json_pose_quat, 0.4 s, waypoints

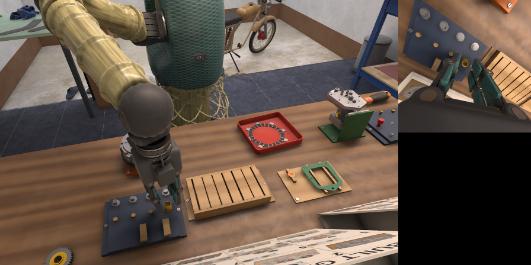R 924 -301 67, -1 0 -100, -20 98 0, 28. Base. Camera 1266 -307 529, -73 19 -65, 29 96 -4
{"arm": {"position": [0.924, -0.301, 0.067], "rotation": [0.003, 0.098, -0.995, -0.001], "gripper": 0.028}, "base": [0.000, 0.000, 0.000]}

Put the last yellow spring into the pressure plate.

{"arm": {"position": [0.924, -0.301, 0.057], "rotation": [0.001, 0.098, -0.995, -0.001], "gripper": 0.020}}
